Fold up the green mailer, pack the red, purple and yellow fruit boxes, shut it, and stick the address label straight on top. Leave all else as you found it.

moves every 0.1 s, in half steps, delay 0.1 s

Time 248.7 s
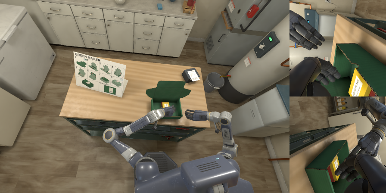C562 R612742341482578560404499473056t515512625i521582625m505583625r488584622l473582611e680752279 L563745349509571570401499514059t515490624i521417625m504416626r487416621l473414609e469733293

R511508541516472508500l499504498 L398490504516532498500
R516498544514470507500l499504498 L398480516509534497500
R519488547513468509500e503476531 L401470523505534496500
R523478552513468509500 L408464533502536497500
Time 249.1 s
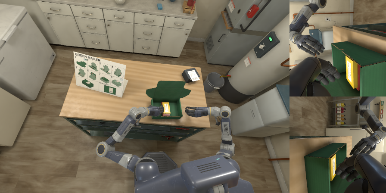C562 R614743351463569562413498451058t515510625i521583625m505583625r488584622l473583611e677754281 L541742351528563573407499537059t515490624i521417625m504416626r487416621l473414609e460740274

R525470556512468508500 L414460541499538497500
R524462562510468507500 L423458554499538497500e509446562
R522458565509470504500 L433458564499536497500
R516460566509472504500 L448462564502532497500
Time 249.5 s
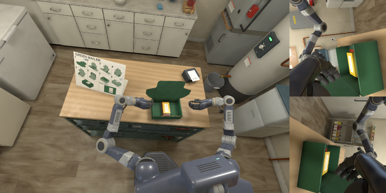C562 R618735364444562556428497431058t515510625i521583625m505583625r488584622l473583611e677744292 L523734361549561562421501561059t515490624i521417625m504416626r487416621l473414609e460734280

R511462563508476503500 L460468563507528497500
R507468550506482502500 L472474553507522497500
R503482524504492501500 L489484527
R501494503
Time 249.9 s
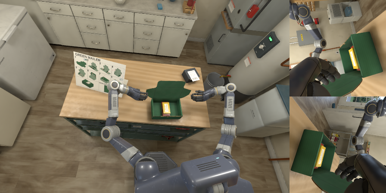C562 R620728377434557548440499420058t515510625i521583625m505583625r488584622l473583611e671729306 L515728374562557554434501575059t515490624i521417625m504416626r487416621l473414609e468722295

hold
hold
R500500500500500500500
hold
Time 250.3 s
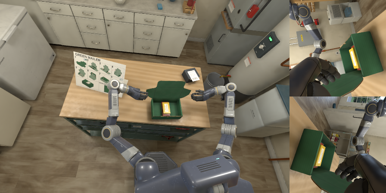C562 R620728376434557549440500420058t515510625i521583625m505583625r488584622l473583611e670728307 L516728373561557554434500575059t515490624i521417625m504416626r487416621l473414609e469721297

L503500499
L503500499
hold
L502498497
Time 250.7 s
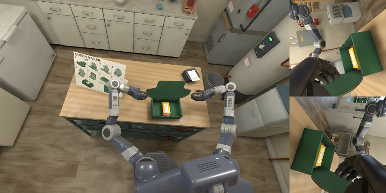C562 R620728377434557549440500420058t515510625i521583625m505583625r488584622l473583611e670728307 L516728374561557554434500575059t515490624i521417625m504416626r487416621l473414609e469721297

hold
Rt500502500i500497500m499497500r500498500l499506498 L501500498t500497500i500502500m500503500r500503500l500503500
R492502509t500505500i500495500m499495500r500495500l499503498 L512502508t500495500i500505500m500505500r500505500l500505500
R481504525500498500500i500495500m500495500l499503498 L527502521t500495500m500505500r500505500l500505500
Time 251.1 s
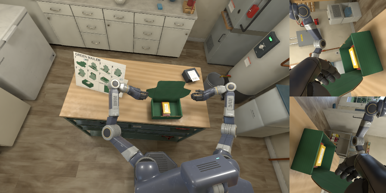C562 R620728377434557549440500420055t515511625i521582625m504582626r488583622l473584611e670728307 L516728374561557554434500575056t515489624i521418625m504418626r488417621l473416609e469721297

R469504525t500504500i500495500m500495500r500495500 L537502520t500495500i500505500m500506499r500505500l500505500e519490518
R462502513t500504500i500495500m500495500r500495500l499503498 L541500511t500496500i500505500m500506499r500505500l500505500
R457500503t500504500i500495500m500495500r500495500l499503498e487498508 L542498502t500496500i500505500m500505500r500505500l500505500
R458498498t500504500i500495500m500495500r500494500l499508498 L542498499t500496500i500505500m500504500r500505500l500505500
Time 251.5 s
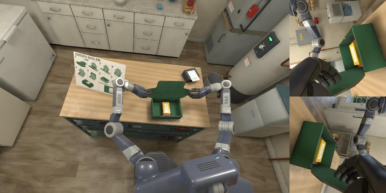C562 R612729382434557548441500419043t515517625i521575625m504575626r488576622l473583611e665726311 L525729378561558554434500575043t515483624i521424626m504425625r488424621l473423609e473720300

R472498498t500504500i500495500m500494500r500494500 L527498499t500496500i500505500m500505500r500505500l500505500
Rt500504500i500495500m500494500r500494500 Lt500496500i500505500m500505500r500505500l500505500
Rt500505500i500495500m500494500r500494500 Lt500496500i500506500m500505500r500504500l500505500
Rt499505500i500495500m500494500r500494500 Lt500496500i500506500m500505500r500504500l500505500
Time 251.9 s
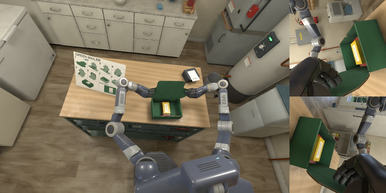C562 R607729382434557548441500419032t516522625i521569625m504568626r488569622l472590609e664726312 L529729379561558554434500575032t515478624i521431626m504431625r488430621l473429609e474721302

Rt499505500i500495500m500494500r500494500 L501498496t500496500i500506500m500505500r500504500l500505500
Rt500505500i500495500m500494500r500494500 Lt500496500i500506500m500505500r500504500l500505500
R501498496t500505500i500495500m500494500r500494500 L501500496t500496500i500506500m500505500r500504500l500505500
R500498493t500505500i500495500m500494500r500494499 L502500494t500495500i500506500m500505500r500504500l500505500
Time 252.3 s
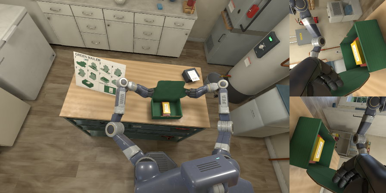C562 R607729382434557548441500419019t515528625i521563625m504561626r488562622l472591609e664726312 L529729378561557554434500575021t515474624i521438626m504437625r488435621l472436609e474721301

R500498493t500505500i500495500r500494499 L500498493t500495500i500506500m500505500r500504500l500505500
R500498493t500500499i500495500m500499499r500500499 L500498493t499500500i500506500m500505500r500504500l500505500
R500498493i500495500 L501498491t500501500i500506500m500505500r500504500l500505500
R500498493i500494500r500501500 Lt500494499i500503499m500501500r500509500l500506500
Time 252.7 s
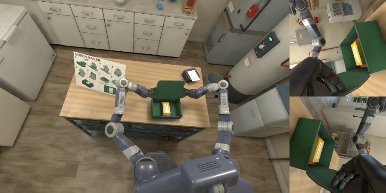C562 R608729381434557548441500419012t515530625i521556626m504558626r488558621l472591609e665727311 L529729377561557554434500575012t515472625i521446626m504443626r488440621l472442609e473721301

R500498493t500502499m500499499 L500498493t502478493i500509495m500503497r500508500
R501498491t502517495i499492496m500495498r500499500l500499500 L500498493t504465486i499514492m500506496r500507499
R501498491t503530489i499487493m501491497r500496499 L500498493t504467484i499517491m500508495r501509496
R501498491t504533485i499484491m501491496r500495498l500498501 L500498493500498500500t503472486i498519490m500510495r502510495
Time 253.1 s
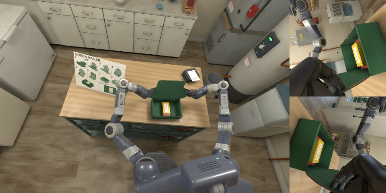C562 R608728380434557548441500419004t516535623i521551625m504556624r488558621l472589609e665728311 L529728376562557554434500575001t515462622i521448624m504444624r487444623l472447609e473722300

R497500483499512497500t503527487i499483490m501490495l500497501 L506500484500486500500t504472487i499521490l500501500
R490500472498528496500t503527487i499480490m500488495r500497499 L512500472499472502500m501509496r501507497
R486500464499534497500i500480490m500489495l501499500 L516500465499466502500e460528449
R483500464498534499500t504527487 L519502465499464502500
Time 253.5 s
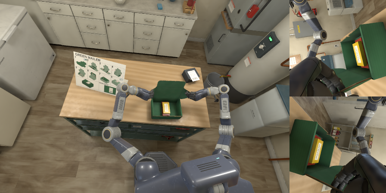C562 R607728376441559556431500427000t514538622i519551624m504554625r488555620l472587610e668732307 L531728372553558561425500566000t515462623i521450625m504447623r487447621l472448609e469726295

R481502468498536499500t505528486i499480490m501489494e524536461 L522504467497464501500
R477504470500536500500e521532461 L524504471498466499500t504471486m500506498
R474504471499534502500e514528468 L526504472500466500500
R472504474499534502500e509522475 L528506476500466500500
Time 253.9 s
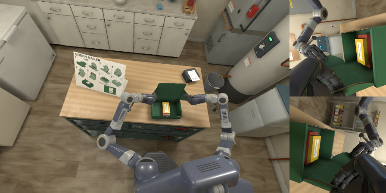C562 R603728369458559569415501448000t515539622i522551625m503553624r488554620l472587610e674741298 L535728366535559573410499544000t515462622i521450625m504448624r487448621l472448609e462730285

R471506478500534500500 L531506480498466499500
R469506482500534500500 L532506481498466499500
R470508484500534500500 L533508483500466500500
R470510484502532501500 L530510484501468498500
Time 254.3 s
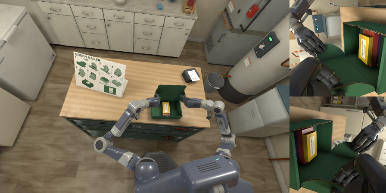C562 R598729365477559578404500472000t516540622i522551625m503552624r488553620l472587610e676744294 L540729363515558580402499519000t516461622i521449625m504449624r487449621l472448609e458728280

R477516480506522502500t502526488i497479489m501491496r500499500l500499500 L524516478506478499500t503474487i498521488m501505497e491486492
R486522474512512501500 L517524471511488498500e493506481
R494530469516506501500 L511530466516494498500
R500534468518502502500t502525489i498477488r500499500l500499500 L506534466517500499500
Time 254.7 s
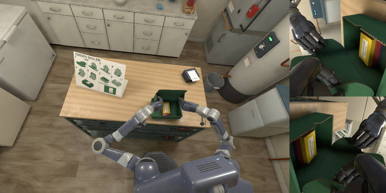C562 R595732360489553584401500487000t516540622i521552625m503551624r488552620l472586610e675748290 L544732359503552585400500503000t516460622i521448625m505449623r488451620l472448609e456726277

R500536471518500502500 L503538466517502499500
R501540474518498502500 L504542469517500499500t502474487i498523487m500504498
R503544478518498502500e475560418 L503544473517500499500
R502544482518500502500e469556414 L504546476517502499500
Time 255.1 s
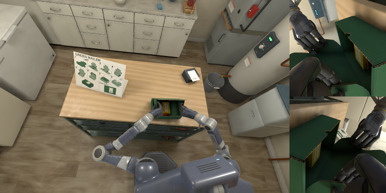C562 R595739354487539591401500486000t516540622i520552625m503551624r488552620l472585610e672762276 L544738352503538592400500503000t516460622i521448625m505449623r488451620l472448609e456738267

R501546484519500501500t502525487i499476487m502491495r500498500e458552412 L503546481517502499500
R500546486519500501500e451546412 L504546483517500499500
R499530490512500501500 L503532488512500501500
R499514497 L503516495
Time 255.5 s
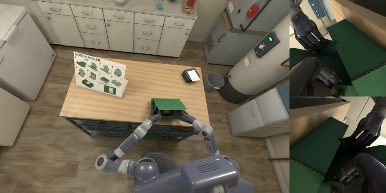C562 R595747351487524596401500487000t516540622i520552625m505551623r488551620l472585610e663774256 L544746349503524597400500503000t516461622i521448625m505449623r488451620l472448609e460751253

Rm500492496r501498499 L504508498
R501504498497500501500
hold
hold
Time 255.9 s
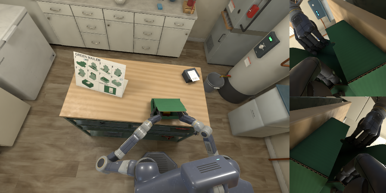C562 R595747350487524596401500487000t516540622i521551625m504551623r488551620l472585610e662775253 L544747348503523597400500504000t516460622i521448625m505449623r488451620l472448609e461752251

hold
Rt501522490i499480490m500494497
Rt500510497i500492497m500497499r500499500
Rt500499500i500501500m500501500r500501500 Lt502475488i498524486m500503499r501501500
Rt500498500i500502500m500502500r500502500l500502500
R502500501t500498500i500503500m500503500r500504500l500504500
Rt500497500i500504500m500504500r500505500
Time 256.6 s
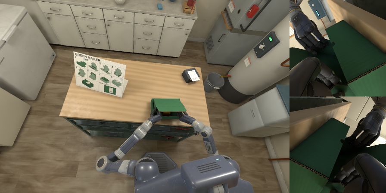C562 R595747350487524596401500487001t515537623i520553625m504552623r488552620l472587610e662775253 L544747348503523597400500504000t516460622i520448625m505449623r488451620l472448609e461752251

Rt500489501i500514500m500513501r500509500l500509497
Rt500477501i500521500m500517501r500520501l501511495
Rt500466500i500526500m500525502r500523502l501510496
Rt500475500i500523500m500519502r499526501l500507496
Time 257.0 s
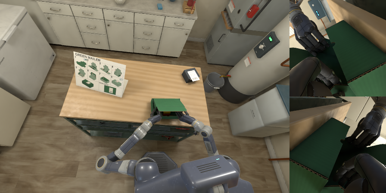C562 R595747351487525596401500487035t515520624i521571626m504568624r488568621l473596606e662775253 L545747348503523597400500504000t515460622i520448625m505449623r488450620l472448609e461752251

R501500498t500490500m500517501r499517500l499507496
Rt500501500
Rr500503500l500501500
hold
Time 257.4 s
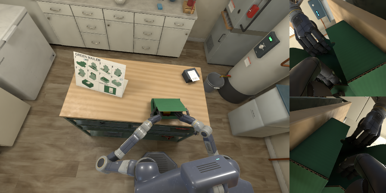C562 R595748351487525596401500487070t515503624i521589625m504588626r487589621l472604602e662775253 L545747348503523597400500504000t515460622i520448625m505449623r488450620l472448609e461752252

Rl500500501
R501498498l500499500
Rl500498501
R501498498l500498501
